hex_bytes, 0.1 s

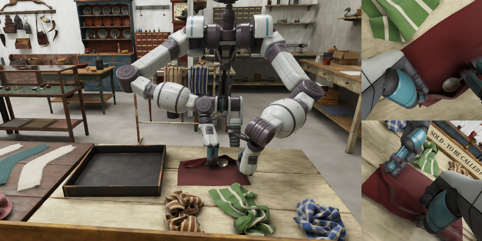R 133 577 975, 0 100 1, 3 1 -100, 13, tips 21 42 153, 30 75 154, 6 74 154. L 254 557 925, -1 48 88, -1 -88 48, 0, tips 21 -50 153, 30 -63 155, 6 -61 154. Base. Camera 1402, -1 36 93, 100 2 0

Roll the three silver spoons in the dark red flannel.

800800800800800800FFF80080080080080080080080080080680D7EF800800800DBC7FF8307FD7FE7CB7F68057CC7FD800800800
